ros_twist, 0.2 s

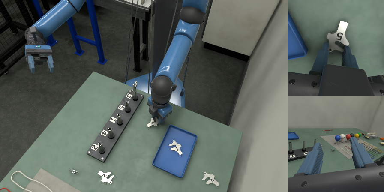R 584 -143 217, 48 87 6, 80 -47 37, 57. L 397 284 17, 0 0 -100, -23 -97 0, 31. Base. Camera 827 521 869, -47 -34 -82, -59 80 0

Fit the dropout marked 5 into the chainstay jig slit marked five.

right_twist: {linear: {x: 0.000, y: 0.000, z: 0.000}, angular: {x: 0.00, y: 0.00, z: 0.00}}
right_gripper: {position: 0.057}
left_twist: {linear: {x: 0.001, y: -0.033, z: 0.075}, angular: {x: -0.32, y: 0.21, z: 0.40}}
left_gripper: {position: 0.000}
cmd_vel: {linear: {x: 0.000, y: 0.000}, angular: {z: 0.00}}
